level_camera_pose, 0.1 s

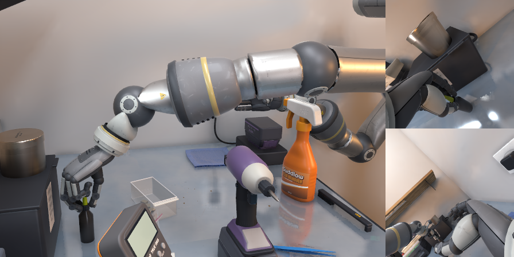R 147 210 915, -45 -3 -89, -89 -8 45, 58, tips 13 4 104, 18 74 105, 3 75 105, -10 76 102, -23 76 91. L -196 336 611, 0 100 0, 93 0 36, 10, tips 12 -27 105, 20 -49 106, 5 -50 106, -8 -34 56, -18 -33 50. Camera 413, 0 30 95, 100 0 0
R537552479455497411411492545058t500500500i500500500m500500500r500500500l500500500 L451584403500600500593500536010t500500500i500500500m500500500r500500500l500500500

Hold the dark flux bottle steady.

Rm500501500 L451584403500600500593500536000t500497499i499502499m500502499r500500499l500501500
